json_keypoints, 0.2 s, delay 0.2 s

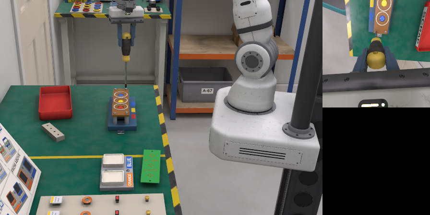R 499 -112 235, 1 0 -100, 90 44 1, 31. Base. Camera 135 1241 691, 15 -88 -45, -98 -19 4
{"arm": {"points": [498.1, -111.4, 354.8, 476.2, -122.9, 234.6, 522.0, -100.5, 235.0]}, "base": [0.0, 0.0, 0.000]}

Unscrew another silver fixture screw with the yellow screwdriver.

{"arm": {"points": [496.4, -110.8, 352.3, 488.4, -107.0, 232.2, 506.4, -115.7, 232.4]}}
